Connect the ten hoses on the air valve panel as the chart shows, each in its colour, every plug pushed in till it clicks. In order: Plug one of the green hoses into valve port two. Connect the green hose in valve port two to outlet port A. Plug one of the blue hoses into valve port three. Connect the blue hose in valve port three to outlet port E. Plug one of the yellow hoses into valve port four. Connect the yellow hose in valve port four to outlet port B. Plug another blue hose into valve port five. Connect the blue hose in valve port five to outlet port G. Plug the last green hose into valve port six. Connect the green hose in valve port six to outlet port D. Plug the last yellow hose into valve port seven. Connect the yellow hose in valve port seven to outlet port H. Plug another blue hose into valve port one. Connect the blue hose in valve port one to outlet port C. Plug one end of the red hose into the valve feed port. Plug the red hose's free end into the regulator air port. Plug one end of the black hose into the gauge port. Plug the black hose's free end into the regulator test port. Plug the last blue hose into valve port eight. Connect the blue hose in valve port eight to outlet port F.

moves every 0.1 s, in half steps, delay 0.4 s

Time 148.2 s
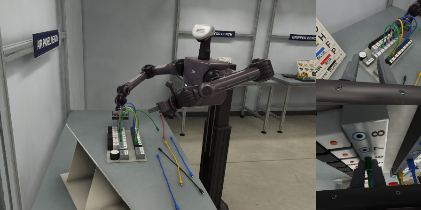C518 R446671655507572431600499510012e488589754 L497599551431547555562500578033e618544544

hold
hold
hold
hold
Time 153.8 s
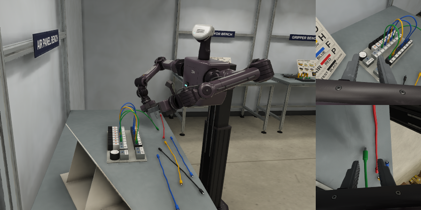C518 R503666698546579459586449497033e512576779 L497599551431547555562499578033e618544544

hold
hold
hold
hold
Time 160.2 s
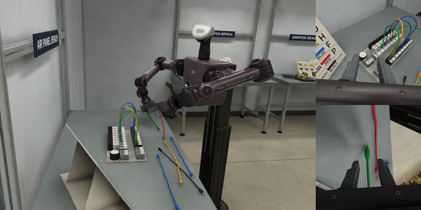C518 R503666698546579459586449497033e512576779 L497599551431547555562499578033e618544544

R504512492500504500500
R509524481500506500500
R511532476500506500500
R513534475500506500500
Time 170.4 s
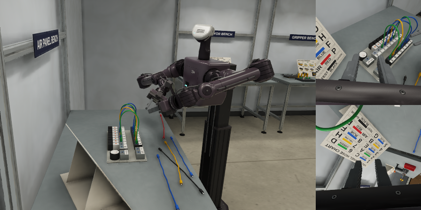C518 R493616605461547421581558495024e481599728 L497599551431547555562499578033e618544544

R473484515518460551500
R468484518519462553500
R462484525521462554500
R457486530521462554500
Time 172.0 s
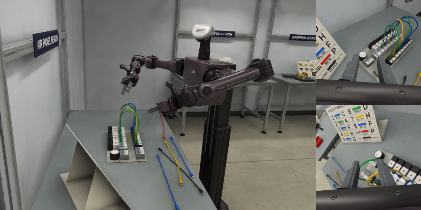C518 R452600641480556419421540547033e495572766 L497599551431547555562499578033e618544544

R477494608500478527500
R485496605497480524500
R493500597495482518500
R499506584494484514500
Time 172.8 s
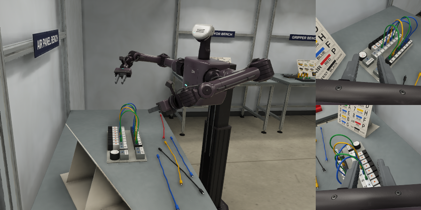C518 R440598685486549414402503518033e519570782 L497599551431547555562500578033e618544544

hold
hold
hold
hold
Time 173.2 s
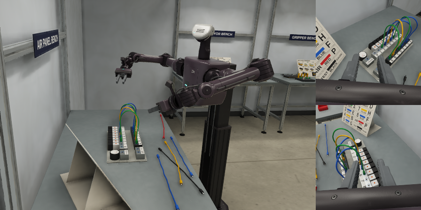C518 R441599691488547413401500514033e522570783 L497599551431547555562499578033e618544544

R504496499
hold
R503498501
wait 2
B500500501
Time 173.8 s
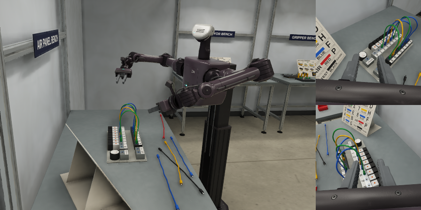C518 R441599690488547413401501514033e522570783 L497599551431547555562500578033e618544544

B499504510
B496510526
B493517542
B491522554
B490525561
B490526563
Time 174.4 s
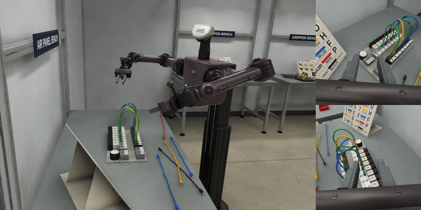C518 R441599685491547412401501511033e520570779 L501599548429548552559500581033e623544544

B491523557
B492518546
B495512531
B498505514
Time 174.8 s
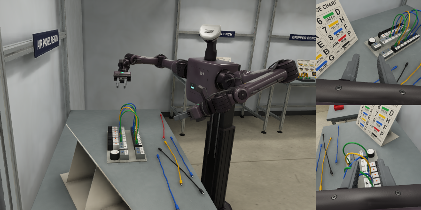C518 R450599649507547412400500492033e509570758 L534599525421547539544499590033e653544545

hold
hold
hold
hold
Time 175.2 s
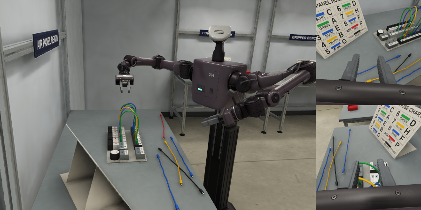C518 R457599631516547413402500482033e504570745 L554599516417547531534500594033e670544548

hold
hold
hold
hold
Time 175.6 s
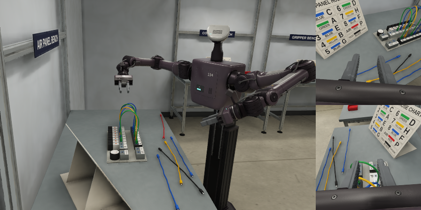C518 R455599632516547413402501483033e504570745 L552599517417547531535500594033e669544548

R514510485
R529520466
R542528447503500501500
R550534434506502500500
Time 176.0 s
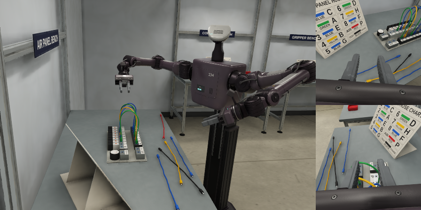C518 R456599632516547413402501483033e504570745 L552599517417547531535500594033e669544548

R555538422509502501500
R556540417509504503500
R558542419509504503500
R561542422509504501500
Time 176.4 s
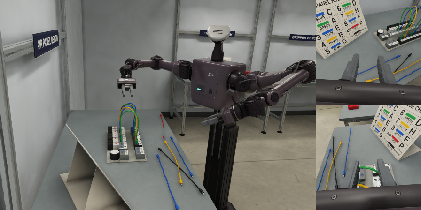C518 R464605620515549414401501483033e501571742 L552599517417547531535500594033e669544548

R562544424511504501500
R563544426511506503488e454518426
R565546427509506503500e457518417
R568548428509504503500e460520414
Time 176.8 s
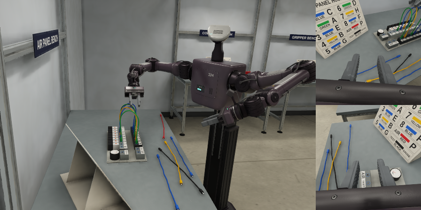C518 R477615602512556418401501486033e491574732 L552599516417547531534499594033e669544548

R569550432509504501500
R568550435507506502500
R571554438506506500500
R571554440504506501500
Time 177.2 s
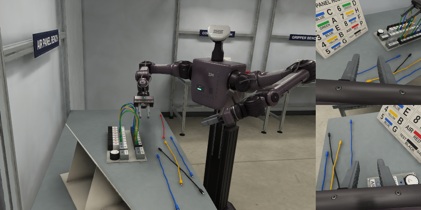C518 R491626585508562422401500489025e482579714 L552599516417547531535499594033e669544548

R569556440504506501500
R569558440
R567558441502504499500
R568560443502506499500e524538411
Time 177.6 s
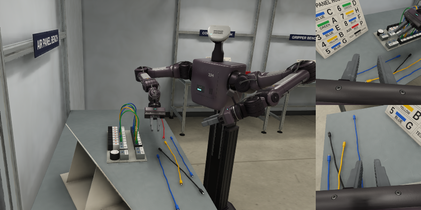C518 R507638570505566425400500493021e478586693 L552599516417547531535499594033e669544548

R566560442e531536413
R561562441500504500500
R551558448
R541552456
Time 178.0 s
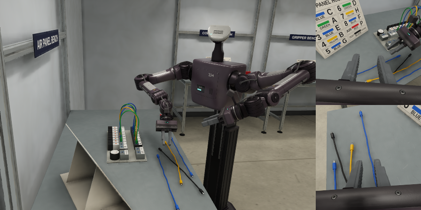C518 R522651556502568427400500497021e481595672 L552599516417547531534499594033e669543548

R523544468
R510532480
R504516492
R500502500498500501500
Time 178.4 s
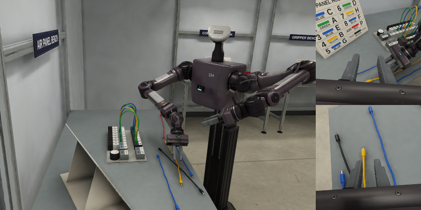C518 R534665543501569427400500499021e490603657 L553599516417547531535499594033e669544548

hold
hold
hold
hold
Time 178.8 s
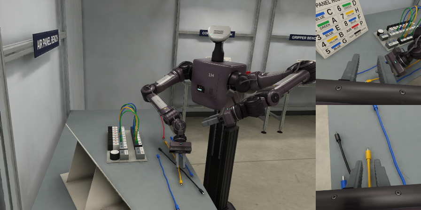C518 R536669540501568427400500499021e492605654 L552599516417547531535499594033e669544548

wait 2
R499498504
hold
R499498503
hold
R501506497
R505518490
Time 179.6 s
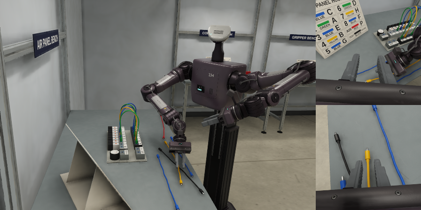C518 R535669540501568427400500499021e492605655 L552599516417547531535499594033e669544548

R505530484500502500500
R505534477
R504532478
R502524479
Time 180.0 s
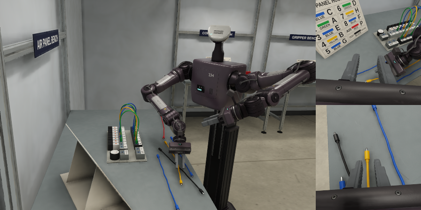C518 R535671539501568427400500499021e493606653 L552599516417547531535499594033e669544548

R501518483
R500514487
R501512489
R501508491
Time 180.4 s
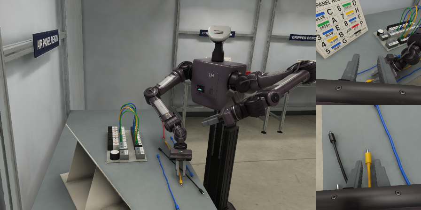C518 R536678533500568427400500500021e498608648 L552599516417547531535499594033e669544548

R501504496
R499502498
R500500500
hold
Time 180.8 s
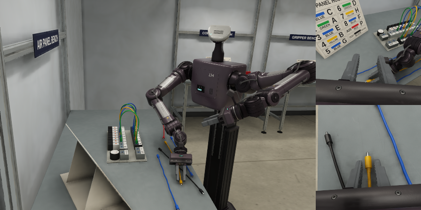C518 R536681530500568427400500500021e501609646 L552599516417547531535499594033e669544548

R501498502
R501498502500500500479
hold
hold
hold
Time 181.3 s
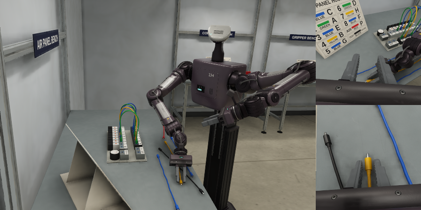C518 R536682529500568427400500500021e501610645 L552599516417547531535499594033e669544548

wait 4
R496478508
R490456514
R479440526500502500500
R469432535499502496500
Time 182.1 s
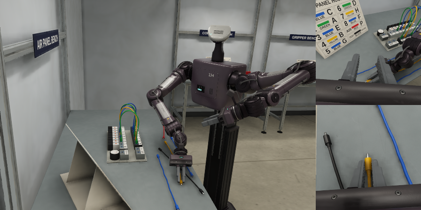C518 R536682529500568427400500500012e502609645 L552599516417547531535499594033e669544548

R459428542497508484500
R452428547495514470500
R448426548494518462500
R448426548497518457500
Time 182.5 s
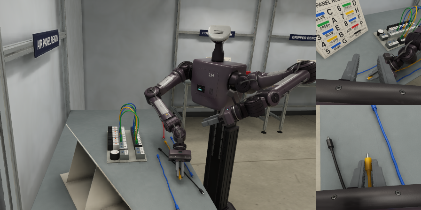C518 R533672533500568427400500501012e494605651 L552599516417547531535499594033e669544548

R449426543499520450500
R448424541502522447500
R447424540506524446500
R449422537510524445500
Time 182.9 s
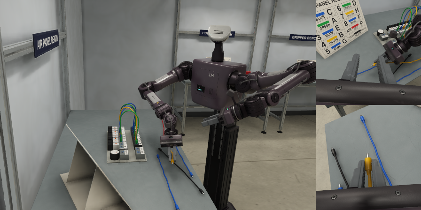C518 R522656542507565424403523511012e485602667 L552599516417547531535499594033e669544548

R449422537517524447500
R449422537523524447500
R448422535528524449500
R446424536534526454500
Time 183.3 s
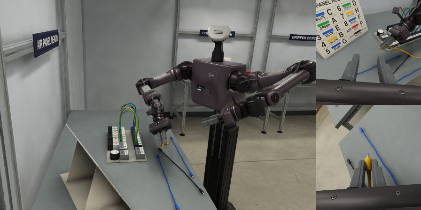C518 R510639551519561423424558528012e482599679 L552599516417547531535499594033e669544548

R445424538537526459500
R449424539537524463500e490426474
R455430537532522469500e489414478
R458442534528520476500e495418485
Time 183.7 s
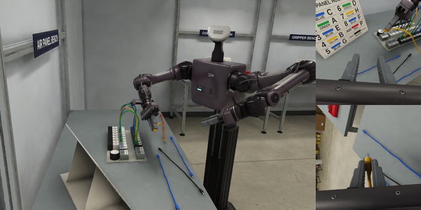C518 R499622559530565430458574552012e479591680 L552599516417547531535499594033e669544548

R469456529518514484500e499436490
R479468519510506491500e501454496 Le498504494
R489484512505502496500
hold
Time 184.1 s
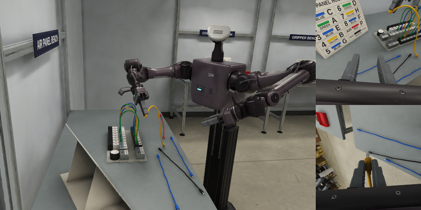C518 R488607566536573442488565575012e477574676 L552599516417547531535499594033e669543548

hold
R501500504
hold
hold
